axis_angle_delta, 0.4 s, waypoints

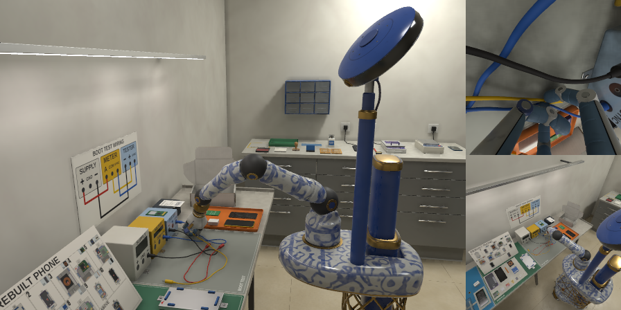R 636 -74 1, 32 -32 -89, 66 -60 45, 17, tips 0 28 101, 9 4 133, -9 7 134. Base. Camera 115 1413 771, 21 -95 -24, -98 -21 -2

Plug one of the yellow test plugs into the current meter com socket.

position: 0.0 0.1 -0.1; rotation: 0.13 0.06 -0.99 0.8; gripper: 1.2; thumb: 0.0 0.1 0.1; index: -1.8 -0.5 -1.7; middle: 1.3 -1.1 -1.4
base: 0.0 0.0 0.0
